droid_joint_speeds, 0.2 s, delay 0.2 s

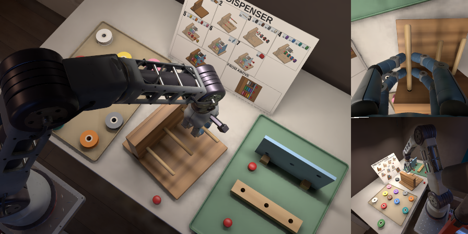R joints 33 28 104 1 49 157, 758 -298 131, 1 0 -100, -98 18 -1, 8, tips 18 -13 146, 18 11 146, -18 10 147, -18 -13 146. Torso joints 342. Base. Camera 413 -458 1124, 30 22 -93, 56 -83 -1

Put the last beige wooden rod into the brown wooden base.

[-0.10, -0.04, 0.08, 0.00, -0.03, 0.10, 1.00, 0.000, 0.000, 0.000, 0.000, 0.000, 0.000, 0.000, 0.000, 0.000, 0.000, 0.000, 0.000, 0.000, 0.000, 0.000, 0.00]
